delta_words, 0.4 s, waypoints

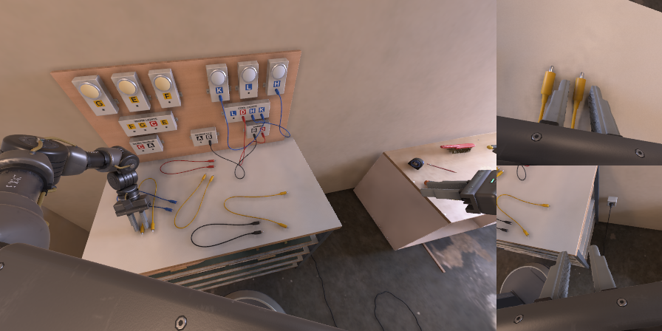R 474 413 265, -38 76 53, 81 -1 58, 25. L -426 726 292, 16 82 -55, -96 0 -29, 25. Base. Head 12 50. Camera 745, 0 77 64, 100 0 0

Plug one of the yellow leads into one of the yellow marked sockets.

R right 0 L down 2 close 25 B500500500
